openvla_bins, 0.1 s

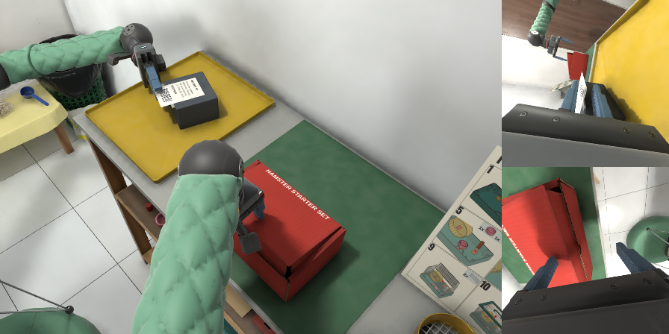R -29 121 714, 11 54 83, -71 63 -31, 109. L -238 -195 1041, 40 79 -47, -5 53 84, 25. Base. Camera 750, -1 -64 -77

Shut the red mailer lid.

128 131 132 128 128 128 254 128 128 128 128 128 128 59 128 128 128
